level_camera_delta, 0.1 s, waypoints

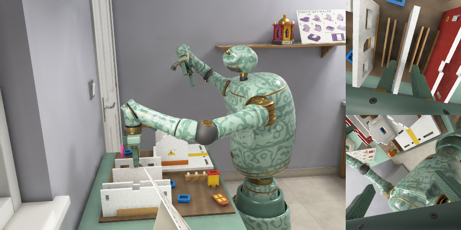R 81 289 1730, 13 66 -74, 37 65 66, 110. L -163 519 1154, 1 100 1, 7 1 -100, 28. Base. Camera 1479, -1 28 96, 100 3 0

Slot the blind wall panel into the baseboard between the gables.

R500500501 L499500499500500500500 B500501500
